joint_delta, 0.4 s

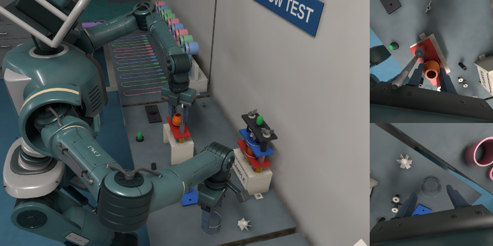R joints 108 70 -124 110 -90 72 -97, 407 -354 69, 0 0 -100, -71 -70 0, 74. L joints 107 15 -105 102 -75 77 -47, 397 1 153, -1 0 -100, 77 -64 -1, 39. Torso joints 326. Base. Camera 159 -887 790, 23 78 -58, 96 -27 3

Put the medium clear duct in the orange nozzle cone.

R478493495493488477504500 L500500500500500500500494 B500500500
